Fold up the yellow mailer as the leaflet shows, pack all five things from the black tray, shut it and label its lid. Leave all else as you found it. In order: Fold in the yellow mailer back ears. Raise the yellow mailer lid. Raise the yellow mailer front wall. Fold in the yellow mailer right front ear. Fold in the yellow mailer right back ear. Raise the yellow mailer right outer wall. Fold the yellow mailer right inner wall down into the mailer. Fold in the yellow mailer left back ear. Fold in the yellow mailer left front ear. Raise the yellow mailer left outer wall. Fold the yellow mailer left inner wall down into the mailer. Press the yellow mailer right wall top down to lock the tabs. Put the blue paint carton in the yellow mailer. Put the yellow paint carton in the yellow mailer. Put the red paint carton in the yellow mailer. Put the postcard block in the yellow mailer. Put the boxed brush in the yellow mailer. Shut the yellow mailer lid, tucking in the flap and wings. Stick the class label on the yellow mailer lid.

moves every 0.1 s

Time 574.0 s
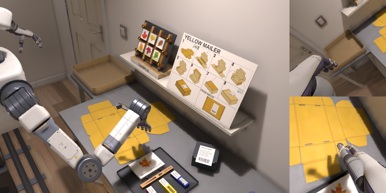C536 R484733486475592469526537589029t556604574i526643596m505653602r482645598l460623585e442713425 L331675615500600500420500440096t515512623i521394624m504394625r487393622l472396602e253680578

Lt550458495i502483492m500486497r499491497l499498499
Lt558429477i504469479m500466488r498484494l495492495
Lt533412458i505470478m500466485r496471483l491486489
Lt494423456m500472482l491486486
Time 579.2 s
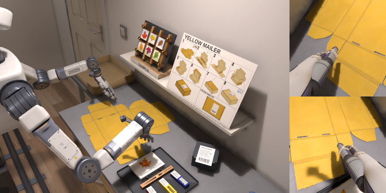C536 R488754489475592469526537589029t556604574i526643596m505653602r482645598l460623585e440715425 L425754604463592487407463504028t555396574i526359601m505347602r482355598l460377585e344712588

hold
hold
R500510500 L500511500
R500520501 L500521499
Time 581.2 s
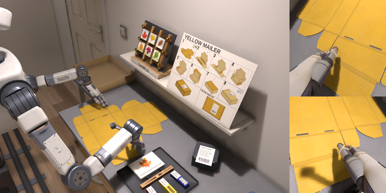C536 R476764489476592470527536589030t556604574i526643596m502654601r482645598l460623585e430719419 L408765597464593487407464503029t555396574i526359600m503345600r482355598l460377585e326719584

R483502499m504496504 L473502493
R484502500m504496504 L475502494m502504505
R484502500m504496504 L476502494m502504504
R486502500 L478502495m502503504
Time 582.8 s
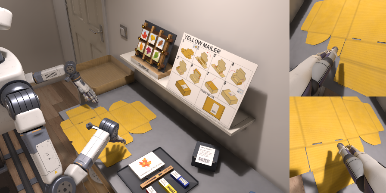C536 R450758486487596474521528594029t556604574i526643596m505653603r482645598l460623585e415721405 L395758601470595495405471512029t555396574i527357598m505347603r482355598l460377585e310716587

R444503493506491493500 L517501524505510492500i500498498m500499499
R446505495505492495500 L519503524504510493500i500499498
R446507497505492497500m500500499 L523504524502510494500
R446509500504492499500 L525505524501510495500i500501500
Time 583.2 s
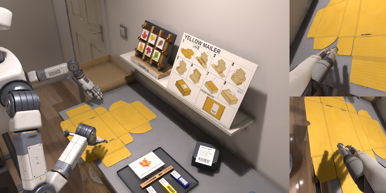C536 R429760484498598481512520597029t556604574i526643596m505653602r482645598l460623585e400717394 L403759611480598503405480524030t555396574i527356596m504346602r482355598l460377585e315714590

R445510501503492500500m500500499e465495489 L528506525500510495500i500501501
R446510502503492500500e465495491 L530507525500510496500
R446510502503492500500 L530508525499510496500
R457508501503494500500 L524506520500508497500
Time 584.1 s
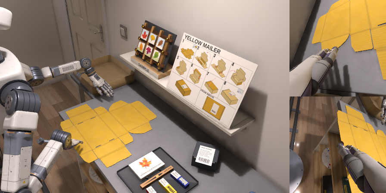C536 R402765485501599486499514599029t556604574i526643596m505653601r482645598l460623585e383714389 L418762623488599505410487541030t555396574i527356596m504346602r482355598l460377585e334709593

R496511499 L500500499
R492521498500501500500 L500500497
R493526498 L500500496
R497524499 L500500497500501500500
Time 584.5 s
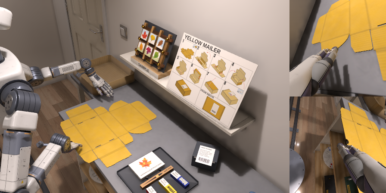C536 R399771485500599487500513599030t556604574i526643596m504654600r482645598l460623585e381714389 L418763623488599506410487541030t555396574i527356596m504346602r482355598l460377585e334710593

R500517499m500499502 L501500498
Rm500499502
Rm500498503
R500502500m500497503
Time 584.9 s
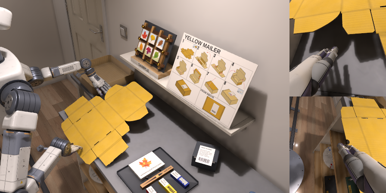C536 R399775485501599488500512599030t556604574i526643596m504655600r482646596l460623585e381713389 L419763622488599506410487542030t555396574i527356596m504346602r482355598l460377585e334710593

hold
Rm500497503r500498502
hold
Rm500497504r500498502
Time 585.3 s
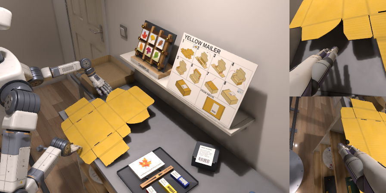C536 R399775485501599489500511599030t556604574i526643596m504654601r482645596l460623585e380713388 L419762622488599506410487542030t555396574i527356596m504346602r482355598l460377585e334710593

L508505496498501496500
Rr500498503 L518511490495503491500
L526516485493505487500
L529517483493506486500
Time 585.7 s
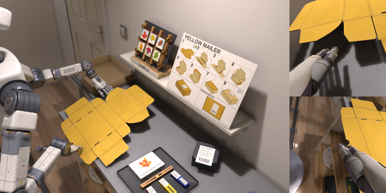C536 R399775485501599489500511599030t556604574i526643596m504654602r482645597l460623585e380713388 L425766618498600500411498545030t555396574i527356597m504346602r482355598l460377585e337711590

L529516481493506486500
Rm500497503r500499502 L530514479493505487500
L531511476494505489500
Rr501498502 L532508472494505490500
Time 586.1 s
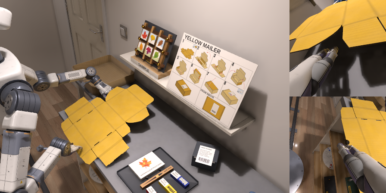C536 R399775485501599489500511599029t556604574i526643596m504653602r482645597l460623585e380713388 L437771610515598490416518551030t555396574i527356597m504346602r482355598l460377585e346713585

Rr501497503 L534505469495505491500
L534504467495504492500
R500494501500502501500r500498502 L526502475497503494500
R500483503504504501500 L512501488
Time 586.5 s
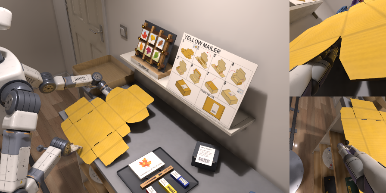C536 R399774485501599489501511599029t556604574i526643596m505652603r483644598l460623585e380713388 L450773597525595483422530554030t555396574i527356597m504346602r482355598l460377585e356712579

R505478511507507500500m499499502
R513482520510507499500m499501499r500501499
R523493529511507499500m500502498
R531502535511507499500r500501498e505520523
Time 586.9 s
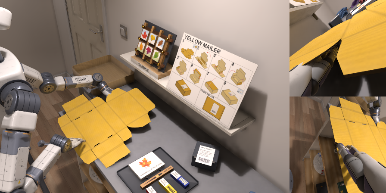C536 R404768493501600502509498600029t556604574i526643596m504652604r483644598l460623585e379714390 L450773597526595483422531554030t555396574i527356597m504346602r482355598l460377585e357712579

R532508536510507499500r500501499
R527513531508505499500 L500500500
R519518520505503499500m500501499
R511522511
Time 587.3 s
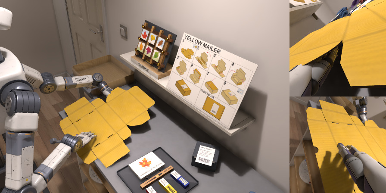C536 R415772505503599513517487598030t556604574i526643596m505654601r482645597l460623585e382721399 L450773597526595483422531554030t555396574i527356597m504346602r482355598l460377585e357712579

R507525506m499499501
R507527505500500500500
R505523503m498496504
Ri500499501m498494507 L501500500500500500500
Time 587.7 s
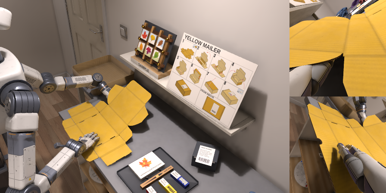C536 R418779508504598518517482597033t556604574i527645594m506659595r483649593l460623585e385723401 L450773597526595482422531554030t555396574i527356597m504346602r482355598l460377585e357712579

Ri500499502m498494507r499496505 Lt501500500
Rm498492510r499495506
Rm498491511 Lt499499500
Ri500496505m497490512r499494508 Lt499500500
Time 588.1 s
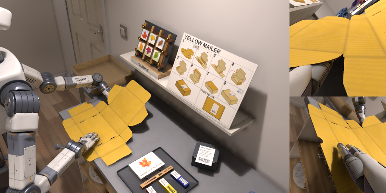C536 R418780508505598519516480597033t556604574i527646594m505658595r483649593l460623585e385722400 L450773597526595482422531554030t556396574i527356597m504346602r482355598l460377585e357712579

Rm497490512r499493508 L502495502500501502500
Rm497489513 L504482505498504508500t501500500
Ri500496504m497489513 L505469508497506514500t500499500
Ri500496504m498490511r499492508 L503463508497508517500
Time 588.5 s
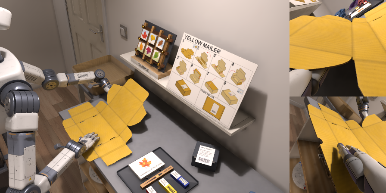C536 R418780509505598520516480597032t556604574i526644596m505657598r482647595l460623585e385722400 L451767598516596479422526557030t556396575i527356597m504346602r482355598l460377585e362706582

Ri500496504m498489512r500492508 L496462503497508517500t501500500
Rm498488512 L486462495498508515500t499499500
R499509495i501496505m497488512r500493507 L476463488499508513500
Rm497488512r500492508 L468464482499508512500t501500499
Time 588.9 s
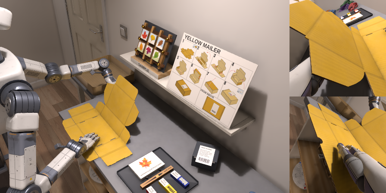C536 R418780509505598519516480597030t556604574i527644596m505655600r482644598l460623585e385723401 L445752597494597476425511565029t554396575i527356597m504346602r482355598l460377585e364701587

L465465479499508511500
Rm498488512 L463470477499507511500
Rm498488513 L462477475500505510500
L461490473500501509500t504501500
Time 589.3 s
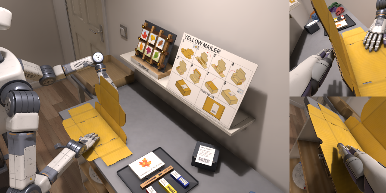C536 R418780509505598519516480597030t556604574i527643597m505655600r482644598l460623585e385723401 L430740588478595477430501572028t553395574i527356597m504346602r482355598l460377585e353706589

Rm497487513 L460503471501498507500
Rr501493507 L461514471502496507500t504502500
Rr501494507 L465520473503495506500t504502500
Rm497487513 L471523478504493505500t502501500
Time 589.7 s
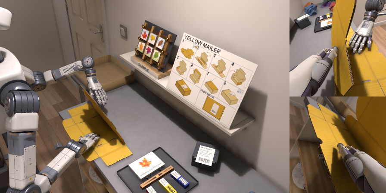C536 R418779509505598520516480597030t556604574i527643597m504654601r482643599l460623585e385723401 L414743577470593478427492568030t557396574i527356597m504346602r482355598l460377585e338715586

Rr501495506 L476524482505492504500t502501501
Ri500497503m497486513r501495505 L482524487505492503500
L486523490506493503500t500501501
Rr501496505 L490520494507493502500
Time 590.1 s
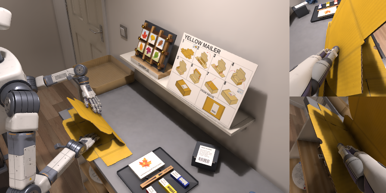C536 R418779509505598520516480597029t556604574i527643598m504654601r482644599l460623585e385723401 L406752572468593482421484559030t558397574i527356596m504346602r482355598l460377585e326720582

Ri501498502m497486514r501496504 L497514500506496501500t498500501
L513501514502504501500t500500501
Rm497485514r501496503 L528490529499512502500t498499500i500501502
L538485537498516502500t499499500
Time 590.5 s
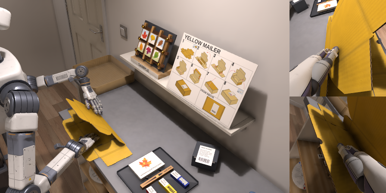C536 R418779509505598520516480597029t556604574i527643598m504654601r482643600l460623585e385723401 L409754576466593486423481561030t557397575i527356596m504346602r482355598l460377585e331718584

Rr501497502 L539488538499516502500t498499500
Ri500499502r500498501 L538492538500514500500i500500499
Rr500498501 L535498539501512499500i500499498
Ri500499501r500498500 L532504541502509498500t499500500i500500499
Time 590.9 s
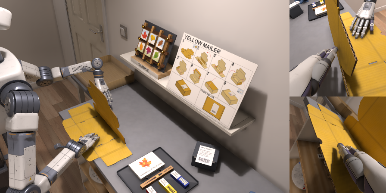C536 R418779509505598520516480597029t556604574i527643598m504654602r482643600l460623585e385723400 L424750591463593492436481575029t555396574i527356596m504346602r482355598l460377585e353706590

Ri500499501 L529508542502507498500t501500500
Ri500499501r501498500 L519509535502504498500i500501501
Rr501497501 L510508527501502498500
Ri500499501m498484515 L505508523501501498500t501501500
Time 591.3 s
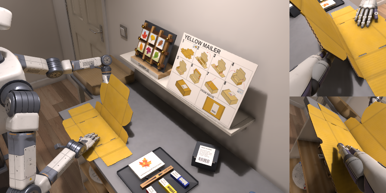C536 R418780509505598520516480597030t556604574i527644597m504655600r483644597l460623585e385723400 L432753605465594496441481579029t555396574i527357596m504346602r482355598l460377585e368692590

L505507523t501500500
L495502525501500498500t501500500
Ri500498502m498483516r500500501 L482493527500498498500t499500500
Rr500498503 L466486527500497499500t499500500
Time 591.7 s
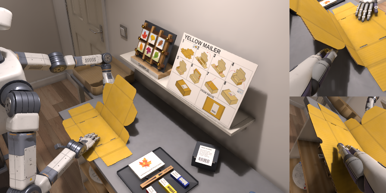C536 R418780509505598520516480597030t556604574i527644596m505655600r483643597l460623585e385723401 L430753615467594497441482578029t556396574i527357597m504346602r482355598l460377585e371686592

Rm497482517r499499502 L457479524499496499500t498499500
Rr500498503 L452480512500496499500t495498500
Rr500498503 L452483499501495499500t498499500
Rm498482517 L451489484503495499500t501500500
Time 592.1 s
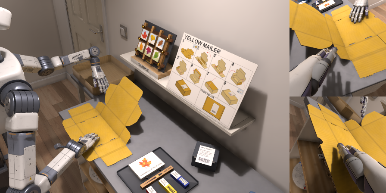C536 R418780509505598520516480597030t556604574i527644597m504654601r482644598l460623585e385722400 L412746621470595495436483575028t553395574i527357597m504346602r482355598l460377585e347697600

Rm498481517r500498503 L451494473504494499500e427527499
Rr500497504 L458500462503495498500e434523493
Ri500498502m498481517 L469505456502497497500
Rm498481517r500499502 L484510451501501495500t501500500
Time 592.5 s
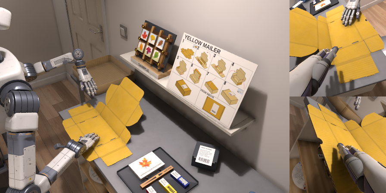C536 R418779509505598520516480597030t556604574i527643597m504654601r482643599l460623585e385723400 L395745608473596499431482570029t556396574i527357597m504346602r482355598l460377585e321707597

L497515446500504494500t500500501
Rr500500501 L505518443499506493500t499500500
Ri500498502 L507519442499506492500t501500500
Rr500498503 L507519443500506492500
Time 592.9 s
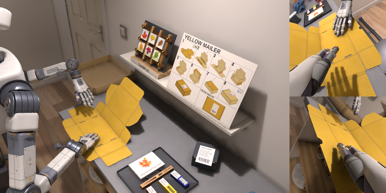C536 R418779509505598520516480597030t556604574i527643597m504654601r482645598l460623585e385723400 L395751586482598500434488574030t557396574i527357597m504346602r482355598l460377585e313714589

Rm498480518r500496504 L507519443500506492500
Ri500498503r501495505 L506514457499505494500
Ri500499502r500500499 L504507478499503497500t499500500
Rm499481517r500501498 L502502495
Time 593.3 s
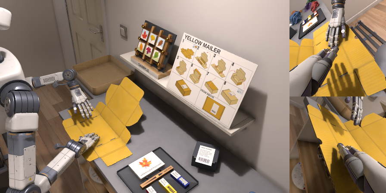C536 R418779509505598520516479597029t556604574i527642598m504653602r483643600l460623585e385723401 L397756569490600501438493578030t557396574i527357597m505346602r482355598l460377585e311719583

Rr500501497
Ri500500501r500501497
Rm498481517r500501497
Ri500498502m498481517r500501497
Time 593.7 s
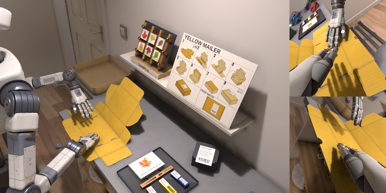C536 R418779509505598520516480597029t556604574i527643598m504654602r483644599l460623585e385722400 L397756568491600501438493579029t556396574i527357597m504346602r482355598l460377585e311719583

Ri500496504m498481517r500501497 L501501502
Ri500500499r500501496
Rr499502495
Ri500501498m498481516
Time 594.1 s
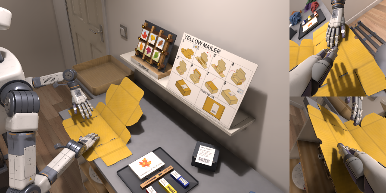C536 R418779509505598520516479597029t556604574i527642598m504654602r482645596l460623585e385722400 L397756569490600501438493578029t556396574i527357597m504346602r482355598l460377585e311719583

Ri500500498r500501500
Ri500500498r501498504
Ri500500497r501498503 Li500500501
Rr500499501 Lt512509505i499505506m500503503
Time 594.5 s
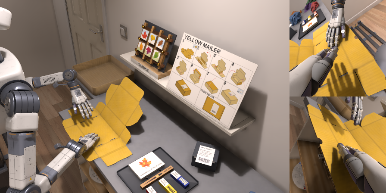C536 R418780509505598520516480597030t556604574i527643597m504654601r483644597l460623585e385722400 L397756569490600501438493578030t556397574i527356597m504346602r482355598l460377585e311719583

Lt522535522i497513513m500515512r501506507l501501502
Ri500502497m499480517r500499501 Lt512565540i495527522m500531520r503517515l503505506
Ri500501500 Lt476586544i496527519m499531516r504526519l507511512
Ri500501501m499479518r500499502 Lt442583529i497519512m499528511r504530516l509512512
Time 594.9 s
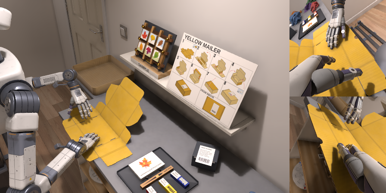C536 R418780509505598519516480597030t556604574i527644594m504654600r483645597l460623585e385723401 L397756569490600501438493579075t561472620i522384620m504379622r486377615l465385594e311719583

Li499514507m500517505l508513510
Ri500499502 Lt472526499i499508503m500511502r501511504l505508506
Rm498478519r500499501 Lt489510497l502504503
Rr499500500 Lt494504499
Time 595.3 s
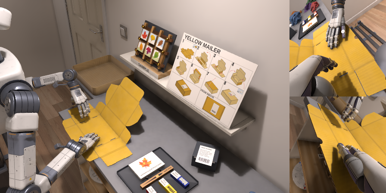C536 R418780509505598519516480597030t556604574i527644596m504654601r483645597l460623585e385723401 L397756569490600501438493579096t519511624i521395624m504393625r487393621l471396602e311719583

R497510494 L504501496
R490510491i500499501m498478520r499499501 L511504481500501498500
R483510487r500499500 L519506464499503496500
R478510484i500499502m501477520r501500500 L523507454499504495500
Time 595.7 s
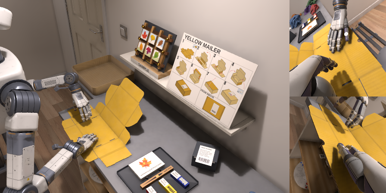C536 R415780507505598519517480597030t556604574i526644596m499655600r481645597l460623585e383722399 L402758560494600500440496580096t515512623i521395624m504394625r487393621l472395602e313721580

R475510483i501499502r501499501 L524507453499504495500e519515477
R474510484i501498502m504477520 L524507454500503495500e519514475
R476510486i501497503m504476520 L521507458499503496500e518512477
R483510490i501498502m506476520 L513505474500502497500
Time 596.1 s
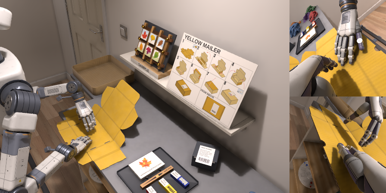C536 R407780503505598520518480596029t556604574i526643597m497653601r482645597l460623585e376718396 L411761542499600500444500583096t515512623i521395624m504394625r487393621l472395602e321727571

R490510493i501499501m507476520 L505502490
Rm508477520
Rm509477520 L500500501
Rm510477520
